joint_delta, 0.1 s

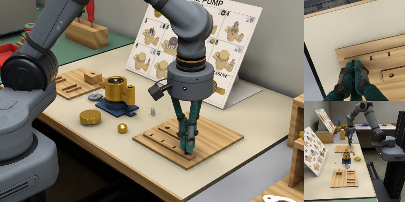R joints -32 82 26 103 -16 60 -96, 424 -195 36, 0 1 -100, -49 87 0, 5. Torso joints 630. Camera -300 -847 633, 61 65 -44, 73 -69 -1

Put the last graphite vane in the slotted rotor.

R515483472486484550486495
